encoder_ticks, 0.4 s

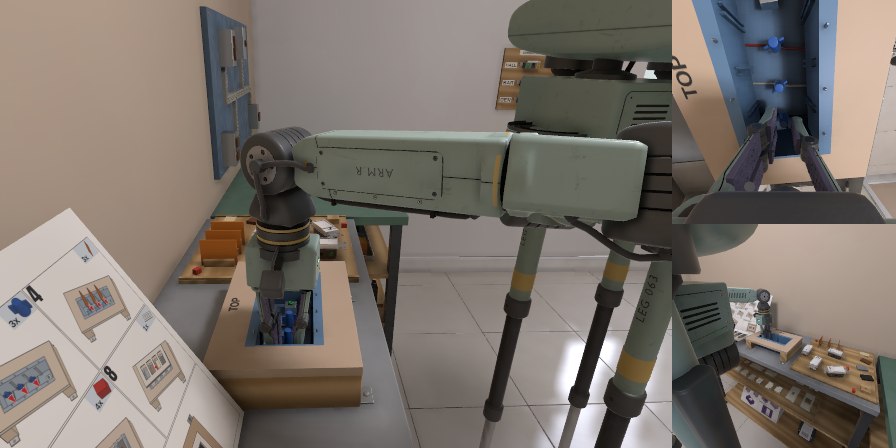R joints -71 107 87 117 73 85 -118, 647 82 50, 0 0 -100, -96 30 0, 19. Torso joints 590. Base. Camera 700 553 405, -23 -90 -37, -97 23 2
1238,3269,3037,3377,2882,3016,703,19,590,0,0,2048

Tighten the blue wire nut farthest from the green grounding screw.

1237,3234,3022,3381,2906,3041,1039,8,590,0,0,2048
